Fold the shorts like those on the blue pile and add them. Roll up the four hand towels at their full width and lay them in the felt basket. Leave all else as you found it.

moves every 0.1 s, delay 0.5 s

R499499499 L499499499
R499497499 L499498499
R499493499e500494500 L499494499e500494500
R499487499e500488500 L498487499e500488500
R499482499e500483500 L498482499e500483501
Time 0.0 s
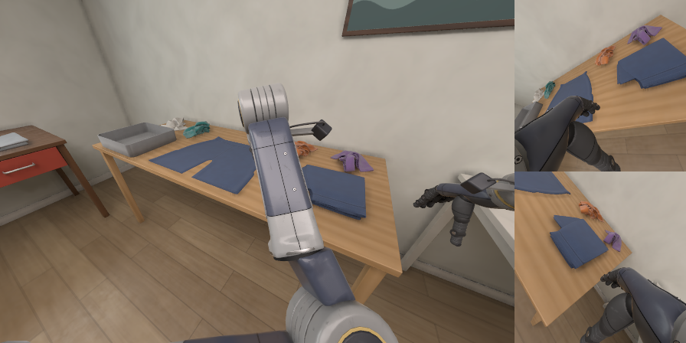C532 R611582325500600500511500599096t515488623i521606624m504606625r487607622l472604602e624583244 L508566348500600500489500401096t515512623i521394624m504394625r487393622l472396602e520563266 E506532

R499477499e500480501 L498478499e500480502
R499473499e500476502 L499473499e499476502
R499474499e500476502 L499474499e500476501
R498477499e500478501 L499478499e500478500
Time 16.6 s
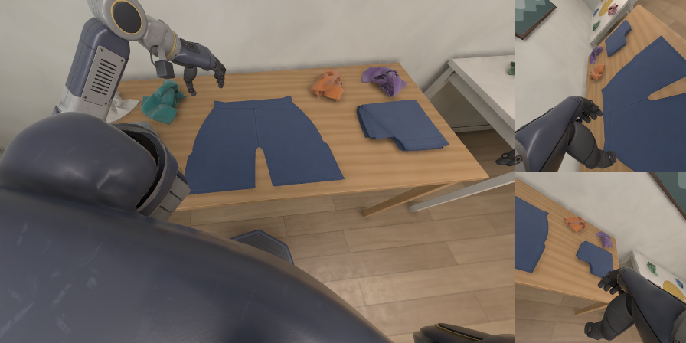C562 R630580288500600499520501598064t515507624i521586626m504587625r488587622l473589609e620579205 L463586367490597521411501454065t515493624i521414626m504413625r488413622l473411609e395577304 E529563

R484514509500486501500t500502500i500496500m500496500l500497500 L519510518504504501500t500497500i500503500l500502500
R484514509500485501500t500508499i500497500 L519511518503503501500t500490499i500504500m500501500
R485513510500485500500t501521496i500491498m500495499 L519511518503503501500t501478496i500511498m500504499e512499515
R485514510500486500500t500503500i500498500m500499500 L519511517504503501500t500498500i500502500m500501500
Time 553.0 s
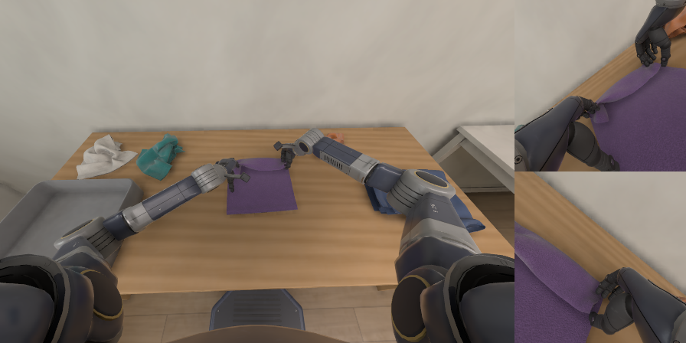C551 R532649382492599490485509599034t515522624i521571626m505571626r487572622l472574609e592585302 L475644357510599514490514402096t515510624i521394624m504393625r487396622l472398603e401605282 E500552

R501502498 Li499505502m500502500
Rm500501501 Li499506502m500502500
Li499507502
Ri500500501 Li500506501
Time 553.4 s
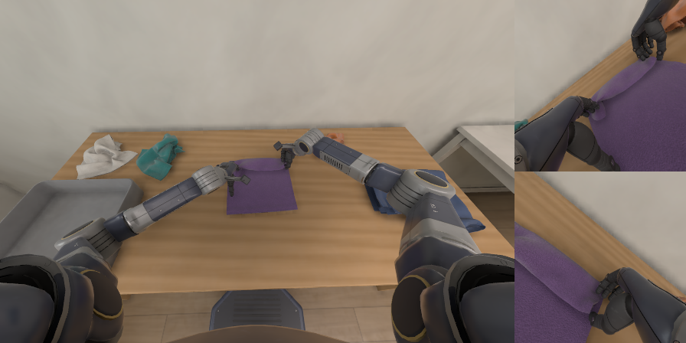C551 R532649381492599490485509599034t515522624i521571625m504571625r487572622l472574609e592585302 L475647355509599510490511401096t515512623i521393623m504391625r487395622l472396603e401605281 E500552

Li500499500
Li501494499
Li501493499
hold
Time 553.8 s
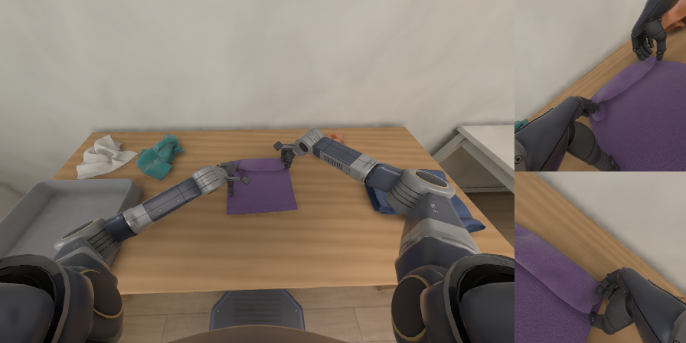C551 R532649381492599490485509599034t515522624i521571625m504571625r487572622l472574609e592585302 L475647355509599510490511401096t515512623i520399625m504394625r487395622l472396603e401606281 E500552

Ri499500500
hold
hold
Li498499499m500513500r500504501l500501500
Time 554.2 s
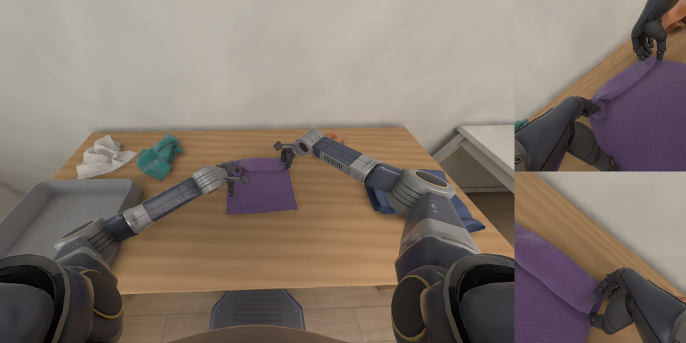C551 R532649381492599490486509599034t515522624i521571626m504571625r487572622l472574609e592585302 L475646355509599510490511401096t515512623i521397625m504394625r487395622l472396603e401605281 E500552

Li496498499m500539491r500527499l501515506
Li495498499m501556467r502559477l505546501
Lt500501500i496497499m502547453r503559451l507562477
Lm502524459r501535450l505548454
Rm500502501 Lm501506479r501510469l502521458
Ri500500499 Lm501501493l500501477
Lr501500498l500500495
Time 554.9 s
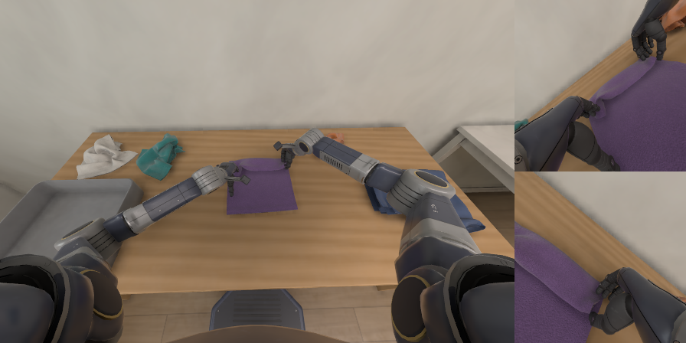C551 R532649381492599490485509599034t515522624i521571626m504571625r487572622l472574609e592585302 L475647355509599510490511401093t515512623i519397625m504410625r487402623l472400604e401605281 E500552

Lr500500498l501500498
Lr500499496l501500498
Rm500501501
Ri500500501 Lr500500498
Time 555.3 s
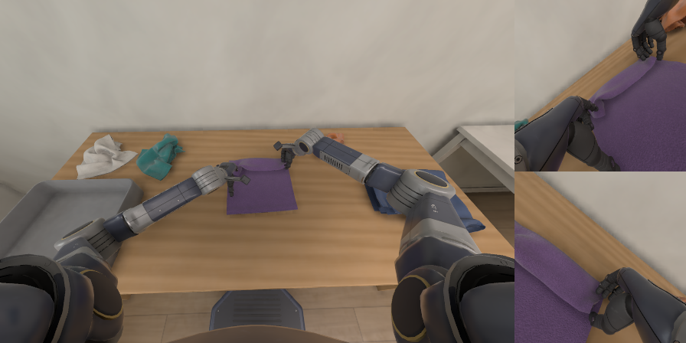C551 R532649381492599490485509599034t515522624i521571626m504571625r487572622l472574609e592585302 L475646355509599510490511401072t515512623i516395624m506456576r489460572l478462567e401606281 E500552

Lr500500499
hold
hold
R501488498 L502485497e498492506
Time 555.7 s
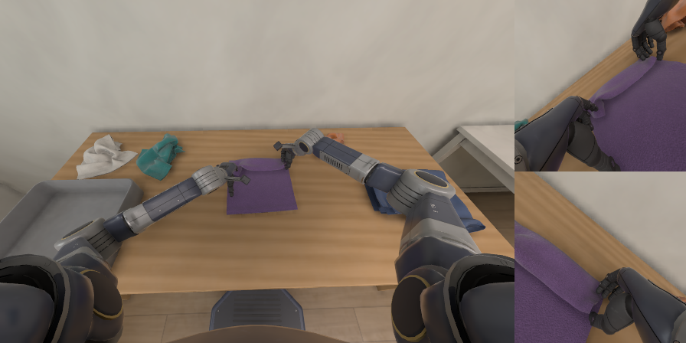C551 R532649381492599490486509599034t515522624i521572625m504572625r487572622l472574609e592585302 L475647355509599510490511401072t515513623i516395624m506456575r490460568l479462560e401606281 E500552

R501475499 L504472498e498487512
R498473502502500500500i500499500m500501500 L503473513499501500500e502485520
R495478504504500500500m500499499 L501481528e507483525
R495481506506501501500 L500484536499500500500e509481526
R494482506506501501500 L501485537499500500500e511481526
R495483506506501501500 L501484536499500500500
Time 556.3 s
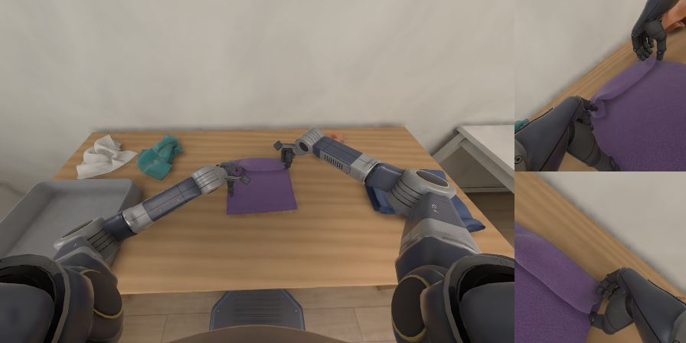C551 R532648381492599489486509598034t515522624i521572626m504572626r487572622l472574609e592584302 L475644354509599510490511401072t515513623i516395624m506456575r490460566l479461560e401604282 E500552

R495484505506500501500 L500484533499500500500
R498490503 L500490519
R499496500 L500497505
hold
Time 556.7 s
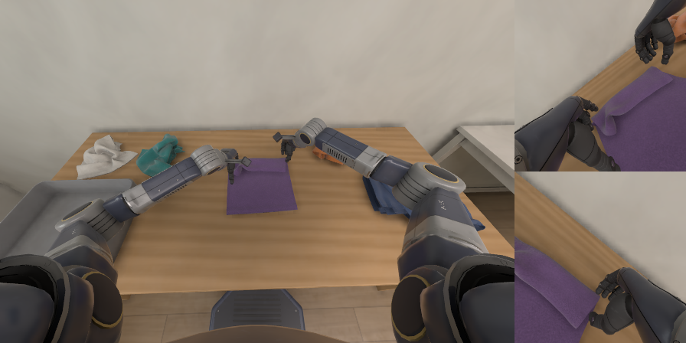C551 R531638383492600495486504599034t515522624i521571626m504572626r487572622l472574609e593580302 L476635365509599508490509401072t515513623i516395624m506456575r490460566l479461560e403597291 E500552

hold
L500499499
hold
hold
